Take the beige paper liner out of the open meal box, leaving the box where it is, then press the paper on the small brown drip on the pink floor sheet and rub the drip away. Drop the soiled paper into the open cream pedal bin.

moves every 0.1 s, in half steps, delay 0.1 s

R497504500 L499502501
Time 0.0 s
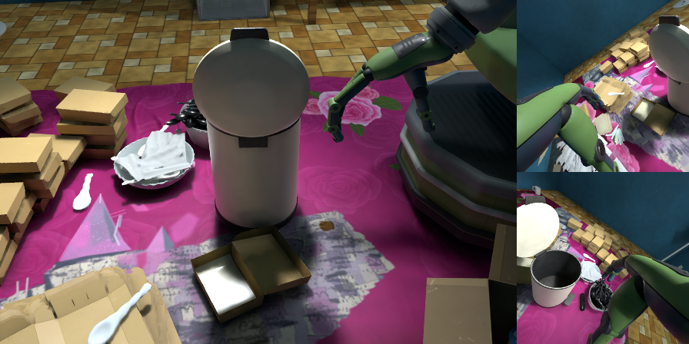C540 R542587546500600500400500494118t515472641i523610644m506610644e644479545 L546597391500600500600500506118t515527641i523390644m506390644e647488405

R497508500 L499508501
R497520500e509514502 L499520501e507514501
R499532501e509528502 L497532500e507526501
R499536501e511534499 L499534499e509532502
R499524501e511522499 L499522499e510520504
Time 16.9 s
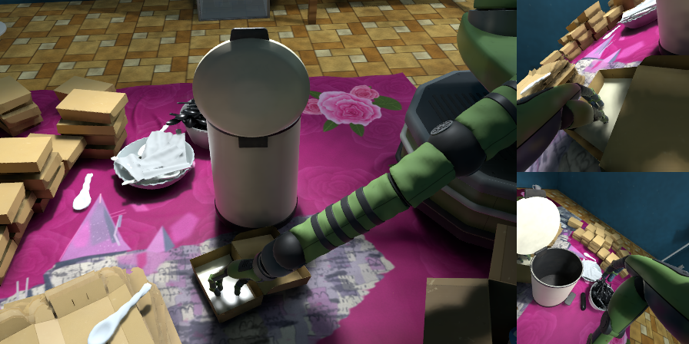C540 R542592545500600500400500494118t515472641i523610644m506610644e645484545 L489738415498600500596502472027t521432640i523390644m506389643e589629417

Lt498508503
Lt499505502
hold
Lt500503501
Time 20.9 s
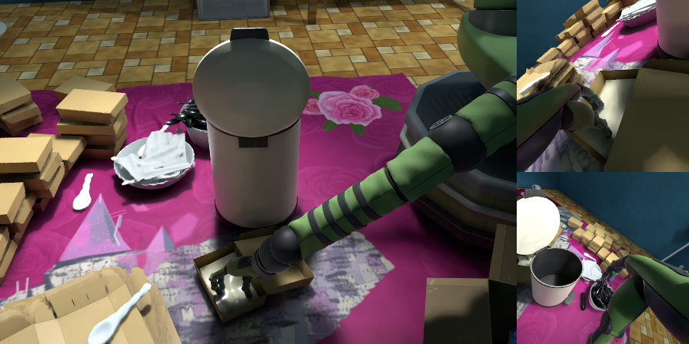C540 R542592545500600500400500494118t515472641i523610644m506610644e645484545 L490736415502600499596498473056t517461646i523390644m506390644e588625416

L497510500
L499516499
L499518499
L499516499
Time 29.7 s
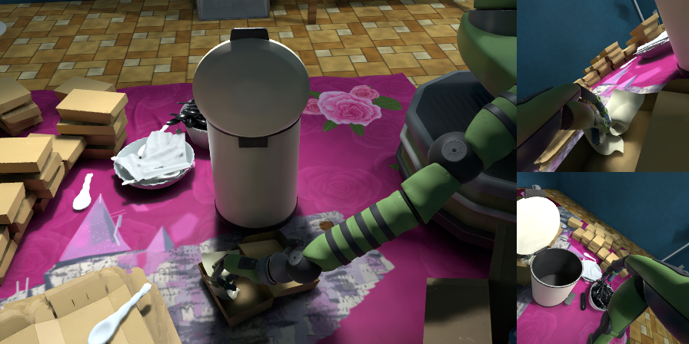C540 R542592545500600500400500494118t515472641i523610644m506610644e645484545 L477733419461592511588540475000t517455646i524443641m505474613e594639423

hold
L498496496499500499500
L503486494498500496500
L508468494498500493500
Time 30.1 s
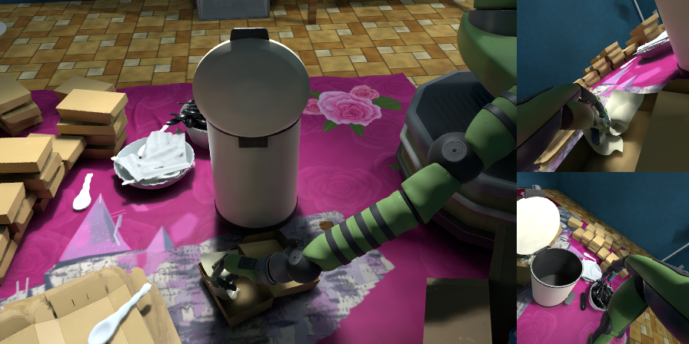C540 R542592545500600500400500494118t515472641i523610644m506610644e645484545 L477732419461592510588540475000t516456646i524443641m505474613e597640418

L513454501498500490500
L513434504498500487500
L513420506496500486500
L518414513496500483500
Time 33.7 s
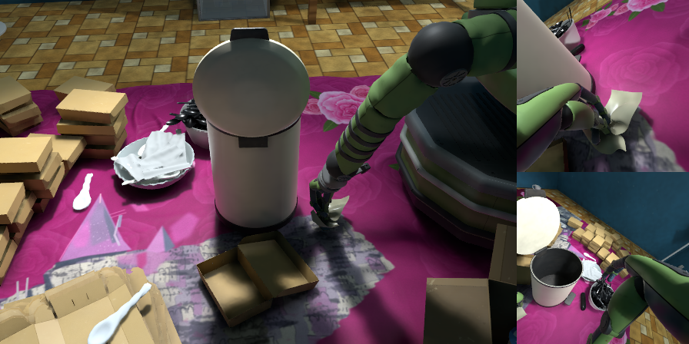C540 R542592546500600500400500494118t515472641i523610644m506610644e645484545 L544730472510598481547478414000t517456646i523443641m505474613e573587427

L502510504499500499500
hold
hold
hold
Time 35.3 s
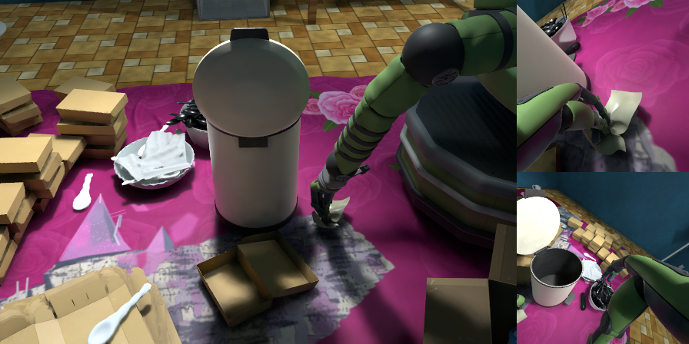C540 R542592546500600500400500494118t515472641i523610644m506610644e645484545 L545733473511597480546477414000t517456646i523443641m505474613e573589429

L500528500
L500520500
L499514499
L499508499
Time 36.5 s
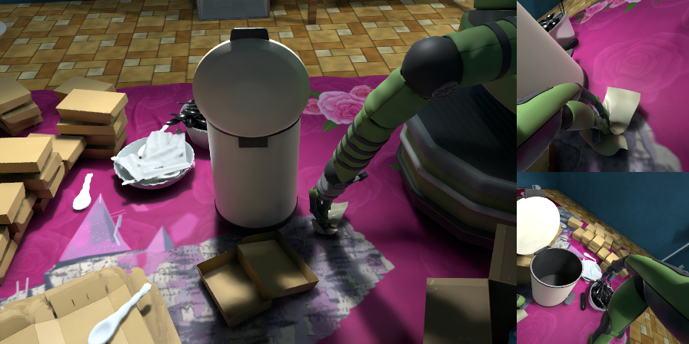C540 R542592546500600500400500494118t515472641i523610644m506610644e644484545 L544737471511597480546478414000t516456646i523443641m505474613e574593426

L527506481
L534506498i498515493
L532506515
L528506528
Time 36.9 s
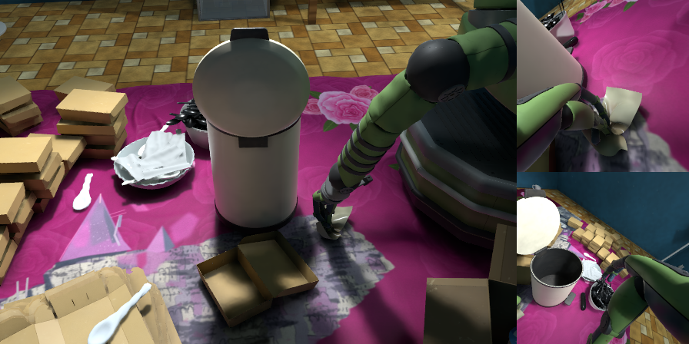C540 R542592545500600500400500494118t515472641i523610644m506610644e644484545 L547737469510598480547478414000t516457646i524443641m505474613e574592425

L519506536i497515493
L509506541
L497506543i497515493
L485506538
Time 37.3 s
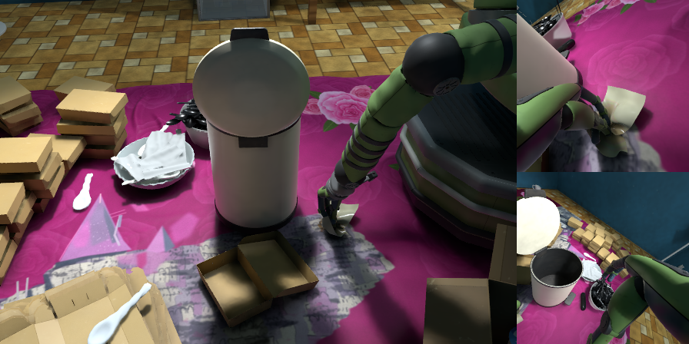C540 R542592545500600500400500494118t515472641i523610644m506610644e644484545 L550737474511597480547477414000t516458646i524445641m505475613e573591430

L475506531i497515493
L467506522
L461504511
L457504500i496515493
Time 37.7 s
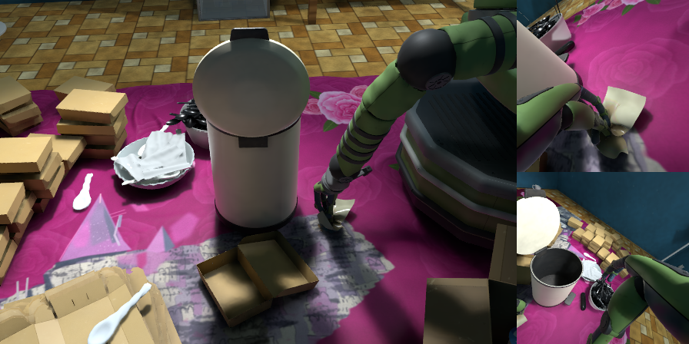C540 R542592546500600500400500494118t515472641i523610644m506610644e645484545 L547737478511597480546477414000t517460647i524447641m505475613e572592434

L461504487
L469506478
L478506467
L489506461
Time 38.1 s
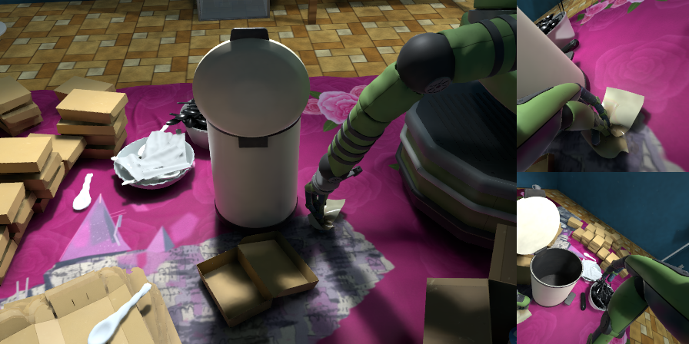C540 R542592546500600500400500494118t515472641i523610644m506610644e644484545 L541737477511597480546477414000t516459647i523446641m505475613e573594432

L499506456
L511506461
L522506469
L531506477
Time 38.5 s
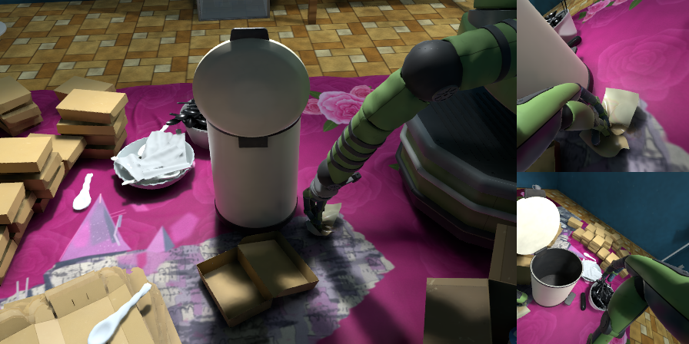C540 R542592545500600500400500494118t515472641i523610644m506610644e644484545 L541737470510597480546478414000t515459647i522446641m505475613e574594426

L539506486
L542506498
L540506509
L538506521
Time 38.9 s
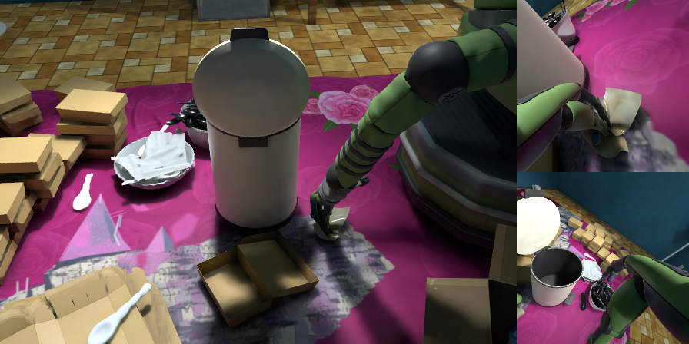C540 R542592545500600500400500494118t515472641i523610644m506610644e644484545 L546737468510597480547478414000t515460647i522446641m505475613e574592424

L530508529
L520508537
L509506541
L498506544i498515492
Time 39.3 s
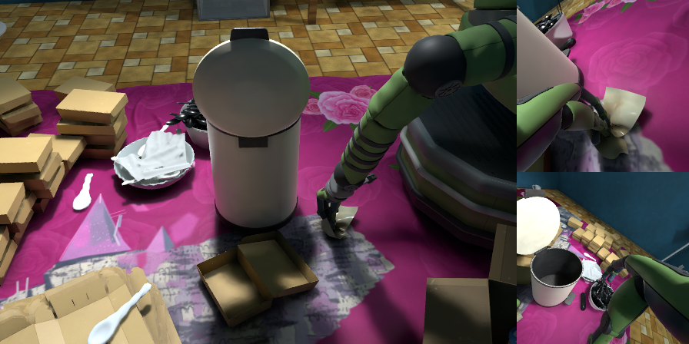C540 R542592545500600500400500494118t515472641i523610644m506610644e644484545 L550737472510597480547477415000t515461647i522447641m505475613e573591428

L485506538
L476506530
L469506520
L464504511i497515492
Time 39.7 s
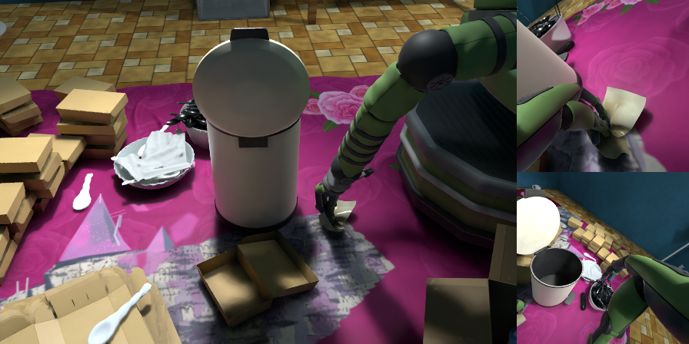C540 R542592546500600500400500494118t515472641i523610644m506610644e644484545 L548737477511597480546477414000t516461647i523448641m505475613e573592433

L463504499
L468504488
L473504476
L483506471
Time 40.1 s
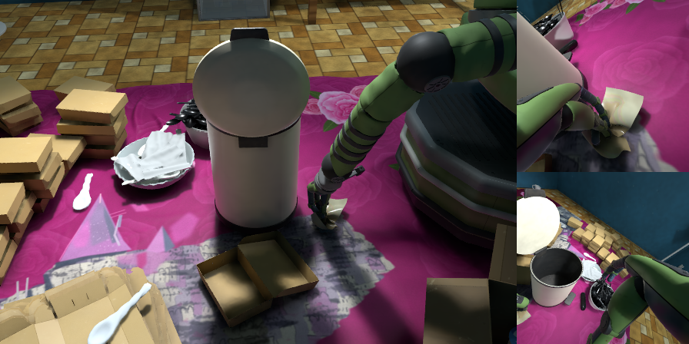C540 R542592546500600500400500494118t515472641i523610644m506610644e644484545 L542737477511597480546477414000t516461647i523448641m505475613e573594432

L492506466
L502506467
L512506468
L521506473
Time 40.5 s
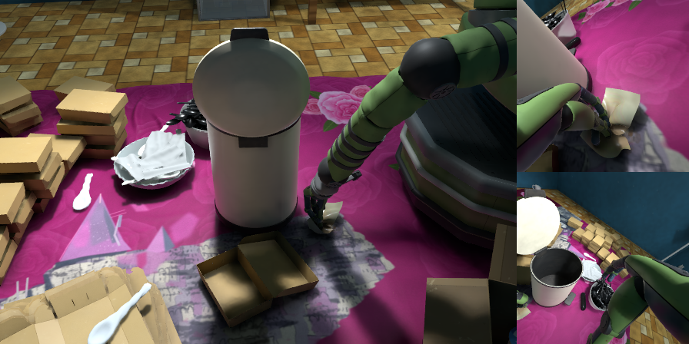C540 R542592546500600500400500494118t515472641i523610644m506610644e644484545 L541737472511597480546478414000t516461647i523447641m505475613e574594428

L527506481
L531506490
L533506500i498515492
L533508508
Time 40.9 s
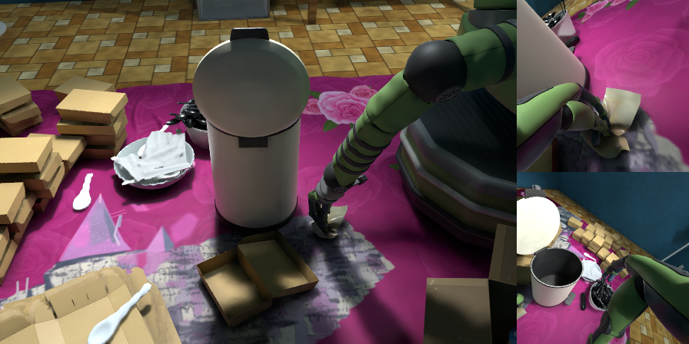C540 R542592545500600500400500494118t515472641i523610644m506610644e644484545 L544737469510598480547478414000t516461647i523447641m505475613e574593425

L528508511
hold
L513508506
hold
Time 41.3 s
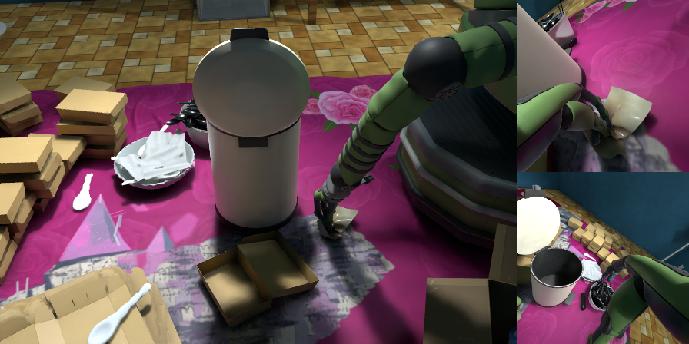C540 R542592545500600500400500494118t515472641i523610644m506610644e644484545 L547737470510597480547478414000t515461647i524448640m505475613e574592426

hold
hold
L509506508
L511506518
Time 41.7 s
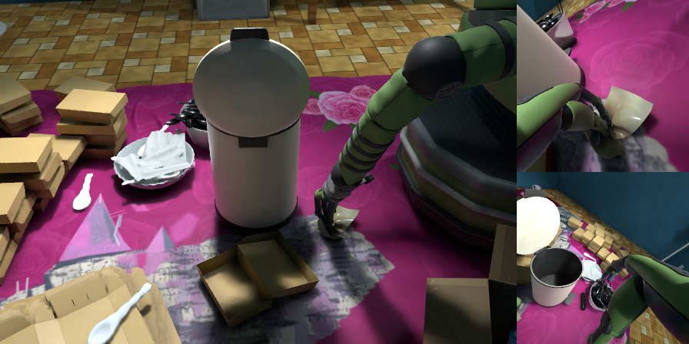C540 R542592546500600500400500494118t515472641i523610644m506610644e644484545 L547737470510597480547478414000t515461647i524448640m505475613e574592426

L510508525
L505508531
L499506531i496514492
L492506530i496514492
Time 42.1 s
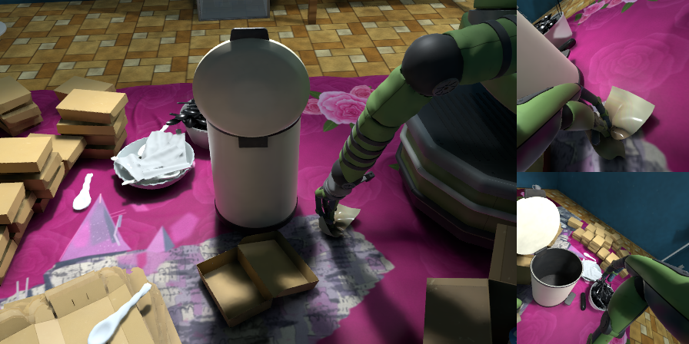C540 R542592545500600500400500494118t515472641i523610644m506610644e644484545 L548737473510597480546477414000t515462647i524450640m505475613e573592430

L484506524i496514492
L478506515
L475504507i497514492
L473504500
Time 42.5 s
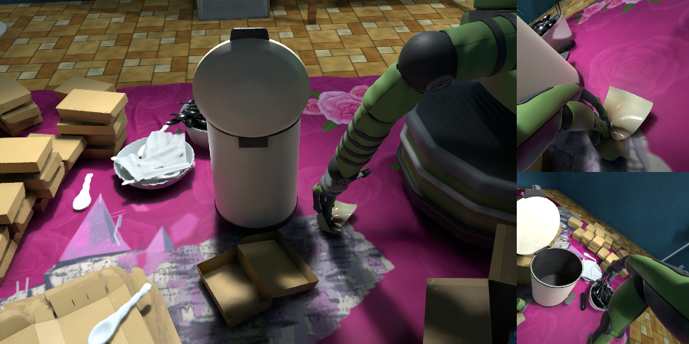C540 R542592546500600500400500494118t515472641i523610644m506610644e644484545 L546737476511597480546477414000t515462647i523450640m505475613e573593432

L475504491
L481504485
L489506479
L496506478
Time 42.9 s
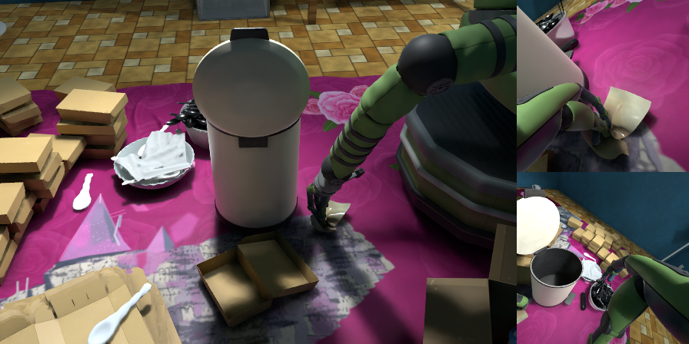C540 R542592546500600500400500494118t515472641i523610644m506610644e645484545 L542737475511597480546477414000t515462647i523449640m505475613e573594431

L502506477
L507506477
L515506481
L519506488
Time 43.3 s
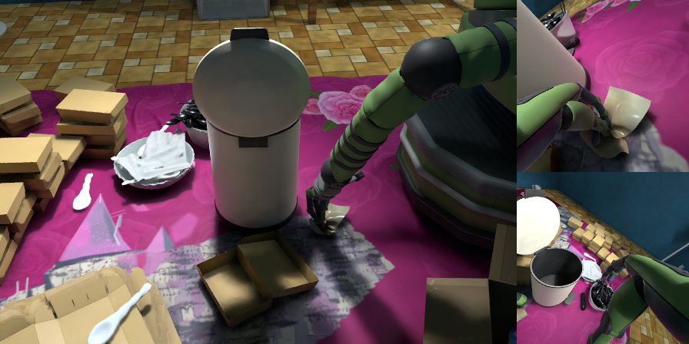C540 R542592545500600500400500494118t515472641i523610644m506610644e644484545 L542737472511597480546478414000t515461647i523449640m505475613e574594427

L522506493t505475495
L523506499t506471494
L522506506t507468493
L521508513t507467492i496515492
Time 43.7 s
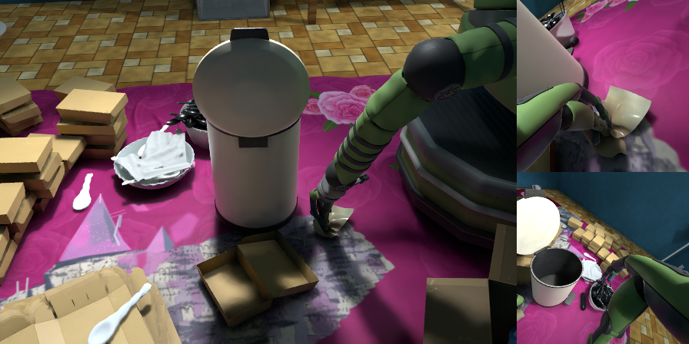C540 R542592545500600500400500494118t515472641i523610644m506610644e644484545 L545737470510597480547478414000t515458647i524448640m505475613e574592426

L518508519t507470492i496515492
L513508522t507475493i497515492
L508508524t507476493
L503506521
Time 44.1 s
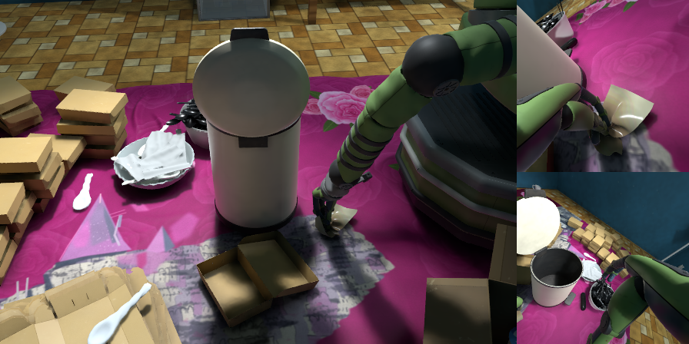C540 R542592545500600500400500494118t515472641i523610644m506610644e644484545 L547737472510597480547477414000t515457647i523447640m505475613e573592429

L498506517t506476493
L492506515t506478495
L488504511t504484497
L485504505t504486498
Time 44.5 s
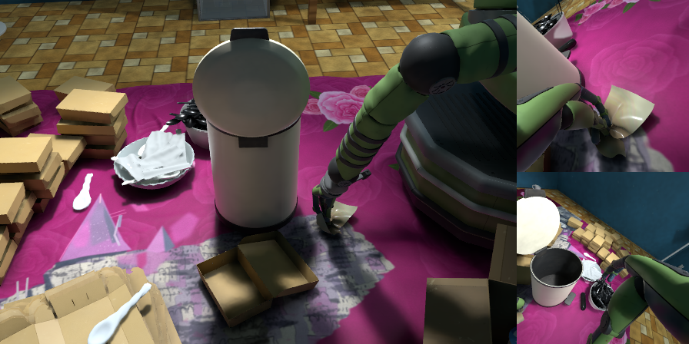C540 R542592546500600500400500494118t515472641i523610644m506610644e645484545 L546737475511597480546477414000t515459645i524448639m505474613e573593431

L486504501
L488504495t504487499
L490506491
L492506488
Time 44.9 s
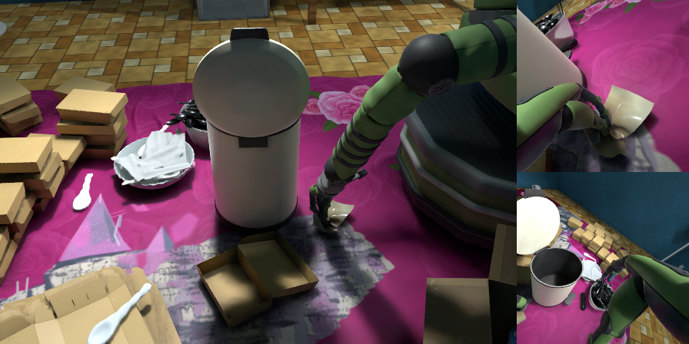C540 R542592546500600500400500494118t515472641i523610644m506610644e645484545 L544737475511597480546477414000t515459646i524448639m505474613e573593430

Lt505480496
L495506490t506471493
Lt507468492
Lt507467491i496514492
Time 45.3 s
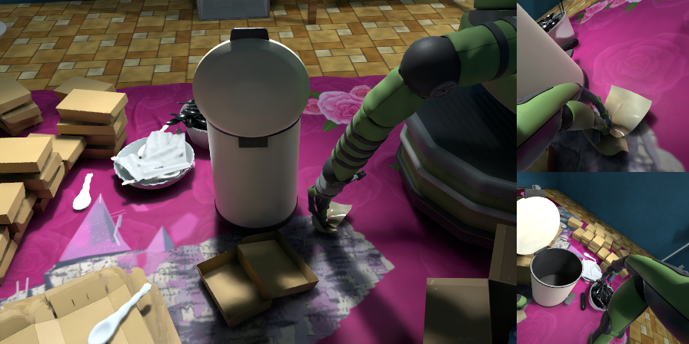C540 R542592546500600500400500494118t515472641i523610644m506610644e644484545 L543737474511597480546478414000t516457646i524447639m505474613e573593429

hold
Lt507468491i496514493
L499504499t507468490
L499490499503498503500
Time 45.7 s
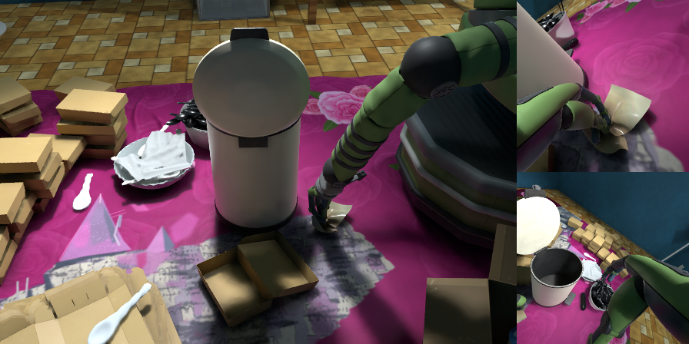C540 R542592545500600500400500494118t515472641i523610644m506610644e644484545 L544737473511597480546477414000t516455646i525445639m505474613e573593429

L500472500504496504500t507468490
L501448501509492505500t505480496i496515493
L505428507512490508500t504489498i496515493
L506410508515486511500t504491499
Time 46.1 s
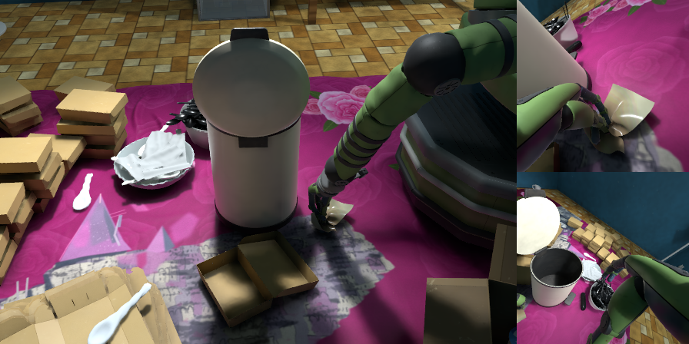C540 R542592546500600500400500494118t515472641i523610644m506610644e645484545 L543732474509598484549481415000t516453646i524444639m505474613e574587424

L512398511516484512500t504492498
L514388515518482513500
L517386517521482513500
L517390520521482513500i497514492
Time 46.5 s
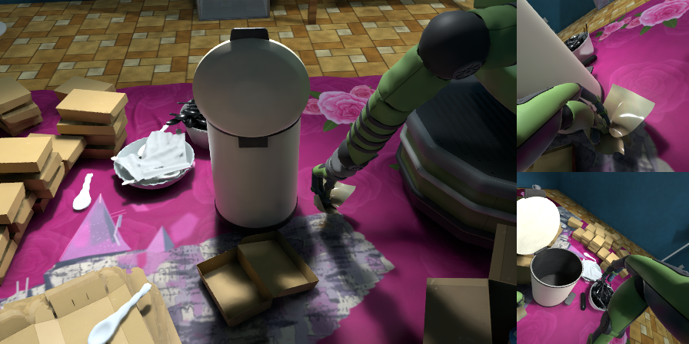C540 R542592546500600500400500494118t515472641i523610644m506610644e645484545 L545714476503600494558493419000t515456646i524445639m505474613e577573415

L515400519519484512500
L514416518516486512500t504490499
L511434515513488509500
L506460511
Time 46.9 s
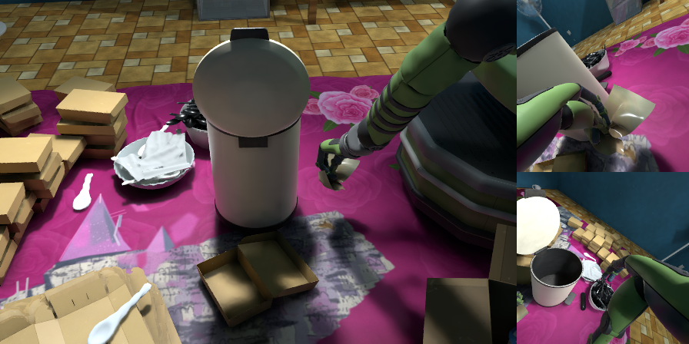C540 R542592546500600500400500494118t515472641i523610644m506610644e644484545 L547697480495600504565506424000t515456646i524445639m505474613e581564407

hold
hold
Lt504491498
hold
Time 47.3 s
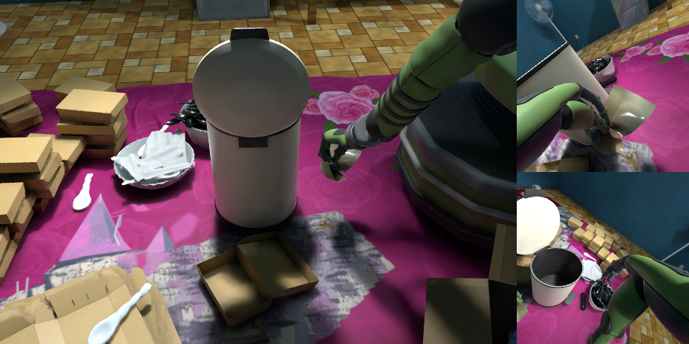C540 R542592545500600500400500494118t515472641i523610644m506610644e644484545 L548693481494600507567509426000t515455646i524445639m505474613e582562406

L499508499
L498528496496504496500i497514492
L495550493490506491500
L494576489482510487500
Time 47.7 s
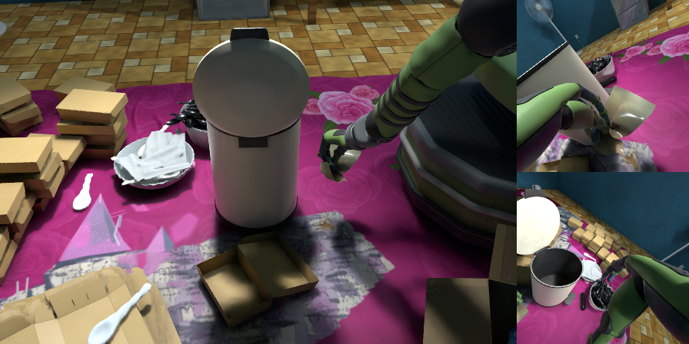C540 R542592545500600500400500494118t515472641i523610644m506610644e644484545 L547695481495600505566508425000t515456646i524445639m505474613e581564408

L491592486479512484500
L489610485476516481500
L488618484473516479500
L488618487473516482500
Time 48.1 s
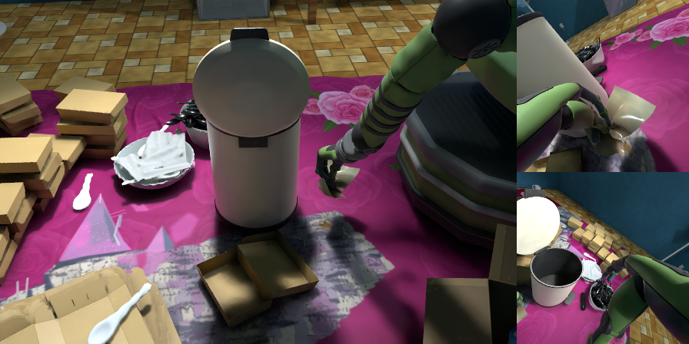C540 R542592545500600500400500494118t515472641i523610644m506610644e645484545 L547710478504600494560492421000t515456646i524445639m505474613e575572420

L488610489475514483500
L490594493479512487500
L491578498484510488500
L493560499488508492500
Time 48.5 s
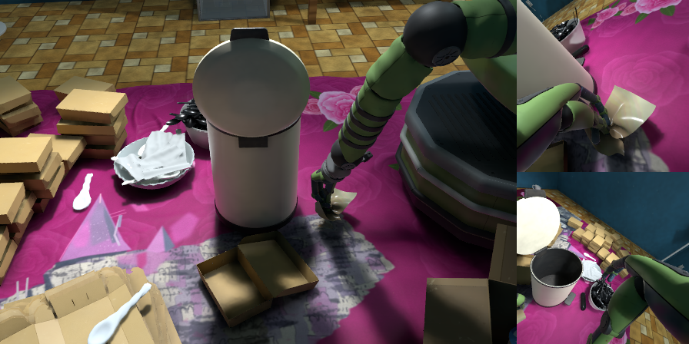C540 R542592546500600500400500494118t515472641i523610644m506610644e645484545 L545729475514597478551474418000t515456646i524445639m505474613e572583435

L494544500491506495500
L496526502
hold
hold
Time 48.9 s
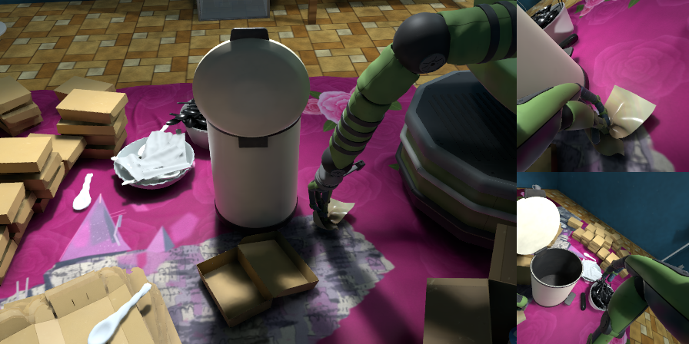C540 R542592546500600500400500494118t515472641i523610644m506610644e645484545 L545734475515595474548470418000t515456646i524445639m505474613e571587440

L500504500
hold
L500506500
L500512500
